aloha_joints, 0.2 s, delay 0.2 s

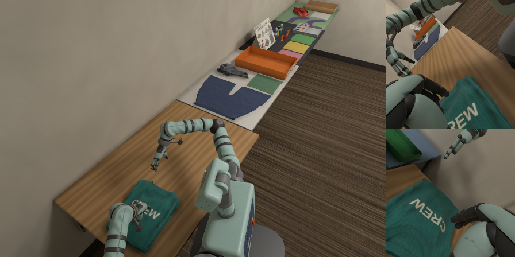R joints 79 85 -46 109 145 -84 -5, 470 -226 252, 0 0 -100, 29 96 0, 81, tips 13 -10 103, 18 89 104, 3 89 106. L joints 97 68 -61 114 144 -78 -6, 416 78 252, 0 0 -100, 11 99 0, 60, tips 13 11 103, 13 -87 104, 5 -37 62. Torso joints 189. Base. Camera 28 523 1302, 24 -69 -68, -95 -32 0
[1.696, 1.182, -1.057, 1.995, 2.516, -1.360, -0.107, 0.74, 0.013, 0.011, 0.103, 0.013, -0.087, 0.104, 0.005, -0.037, 0.062, 1.382, 1.492, -0.807, 1.898, 2.523, -1.462, -0.087, 1.00, 0.013, -0.010, 0.103, 0.018, 0.089, 0.104, 0.003, 0.089, 0.106, 0.189, 0.000, 0.000, 0.000]

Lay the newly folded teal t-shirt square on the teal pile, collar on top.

done
